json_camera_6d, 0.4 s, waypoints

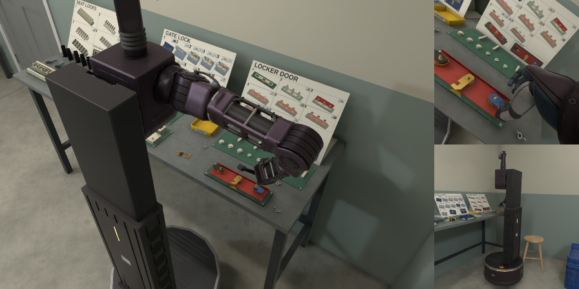R 151 133 1221, -18 64 75, 50 -59 63, 22, tips 13 16 90, 14 63 91, 5 37 62, -8 34 55, -18 32 50. Base. Camera 1803, 0 -73 -68
{"arm": {"position": [0.151, 0.133, 1.221], "rotation": [-0.845, -0.492, 0.210, 0.502, -0.594, 0.628], "gripper": 0.022, "thumb": [0.013, 0.016, 0.090], "index": [0.014, 0.063, 0.091], "middle": [0.005, 0.037, 0.062], "ring": [-0.008, 0.034, 0.055], "little": [-0.018, 0.032, 0.050]}, "base": [0.000, 0.000, 0.000]}

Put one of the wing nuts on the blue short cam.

{"arm": {"position": [0.161, 0.115, 1.196], "rotation": [-0.985, -0.155, -0.080, 0.058, -0.722, 0.689], "gripper": 0.021, "thumb": [0.013, 0.016, 0.090], "index": [0.014, 0.064, 0.091], "middle": [0.005, 0.037, 0.062], "ring": [-0.008, 0.034, 0.055], "little": [-0.018, 0.033, 0.050]}, "base": [0.000, 0.000, 0.000]}
